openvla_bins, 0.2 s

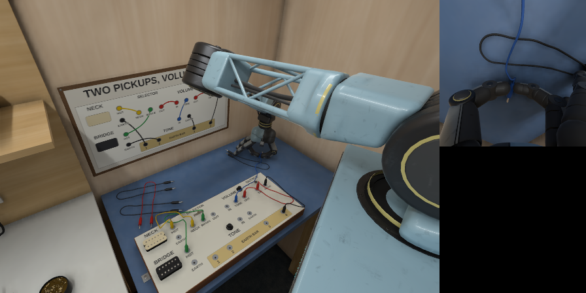R 200 49 1165, -4 81 59, -96 -19 21, 4, tips 0 -17 157, 30 119 161, 0 11 160, -30 118 162. Base. Camera 724, 2 -81 -59

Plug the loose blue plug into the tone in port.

128 121 123 128 128 128 0 128 128 128 128 128 128 128 128 128 128 128 128 128 128 128
